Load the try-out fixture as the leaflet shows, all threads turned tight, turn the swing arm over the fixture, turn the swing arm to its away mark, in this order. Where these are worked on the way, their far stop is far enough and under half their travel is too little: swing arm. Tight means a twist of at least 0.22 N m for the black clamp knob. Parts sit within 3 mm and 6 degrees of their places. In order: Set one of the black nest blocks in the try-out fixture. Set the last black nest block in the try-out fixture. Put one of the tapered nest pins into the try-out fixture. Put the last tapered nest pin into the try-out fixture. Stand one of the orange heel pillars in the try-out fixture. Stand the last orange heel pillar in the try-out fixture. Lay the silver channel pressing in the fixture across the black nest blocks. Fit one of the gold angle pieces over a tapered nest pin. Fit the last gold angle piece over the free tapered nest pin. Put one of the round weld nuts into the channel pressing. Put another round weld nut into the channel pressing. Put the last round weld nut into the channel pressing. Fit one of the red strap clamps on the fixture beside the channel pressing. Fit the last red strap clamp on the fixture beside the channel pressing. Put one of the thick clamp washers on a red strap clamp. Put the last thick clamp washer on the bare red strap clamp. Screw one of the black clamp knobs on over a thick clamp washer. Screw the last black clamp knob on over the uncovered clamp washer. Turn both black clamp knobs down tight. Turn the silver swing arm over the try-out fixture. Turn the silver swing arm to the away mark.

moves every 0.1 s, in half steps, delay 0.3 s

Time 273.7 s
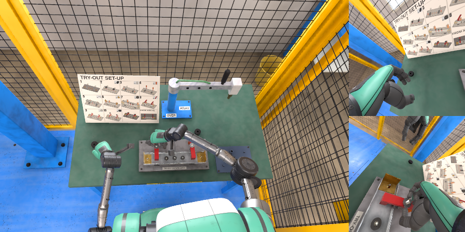C564 R503811352500600493402501517020t516523607i517570608m507544567r490542560l478541554e598755309 L447791333500600500563500422033t515477625i523429625m506429626r490460566l479461559e451787242

Rm500500503r500500502l500500502
Rr500500502
hold
Rl501499501
R500498500t500498500i500502500 L495508503t500502500i500498500m500498500
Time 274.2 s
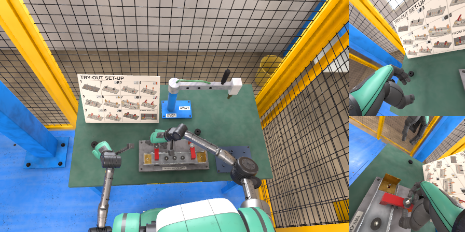C564 R503811352500600493402501517020t517523606i517571608m507544574r490541565l478540558e598755309 L447791333500600500563500422033t515477625i523429625m506429626r490460566l479461559e451787242

R500474500 L469532529500502500500t500508500i500492500m500492500
R506450499 L443560554502506501500t500509500m500491500
R531452497502508501500e549476504 L430572567500506500500i500494500
R565468493503514503500e582480492 L429574568500504497500t500503500
R595480487504520501500 L430574567501506498500
